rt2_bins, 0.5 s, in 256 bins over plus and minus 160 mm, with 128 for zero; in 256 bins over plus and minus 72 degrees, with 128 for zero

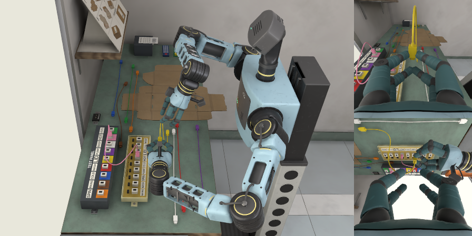R 403 87 303, 41 0 -91, 0 100 0, 27, tips 19 -22 131, 19 22 131, -19 22 131, -19 -22 131. L 429 106 175, 0 -97 -23, -100 0 0, 8, tips 19 11 130, 19 -13 131, -19 -6 128, -19 4 128. Base. Camera 427 1132 1173, -4 -77 -64, -100 3 4

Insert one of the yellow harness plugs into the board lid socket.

0 127 127 128 128 127 128 192 128 128 128 128 128 128 128 128 128 128 128 128 128 128 128 128 128 128 255 128 138 134 128 115 137 128 115 137 128 140 137 128 128 128
